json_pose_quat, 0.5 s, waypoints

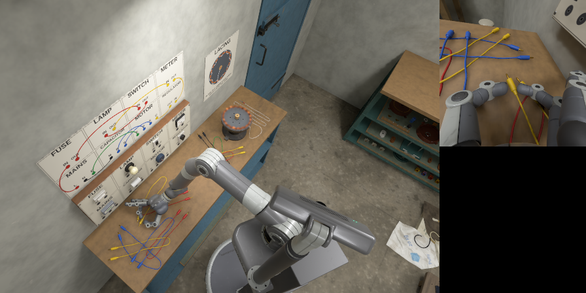R 448 533 834, -21 83 -52, 93 33 16, 16, tips 0 -21 158, 30 116 165, 0 18 160, -30 124 158. Base. Camera -116 444 2381, 46 -26 -85, -39 -92 7
{"arm": {"position": [0.448, 0.533, 0.834], "rotation": [0.356, -0.472, -0.734, -0.335], "gripper": 0.016, "thumb": [0.000, -0.021, 0.158], "index": [0.030, 0.116, 0.165], "middle": [0.000, 0.018, 0.160], "ring": [-0.030, 0.124, 0.158]}, "base": [0.000, 0.000, 0.000]}

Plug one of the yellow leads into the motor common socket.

{"arm": {"gripper": 0.042, "thumb": [0.000, -0.036, 0.159], "index": [0.030, 0.125, 0.157], "middle": [0.000, 0.033, 0.160], "ring": [-0.030, 0.125, 0.156]}}
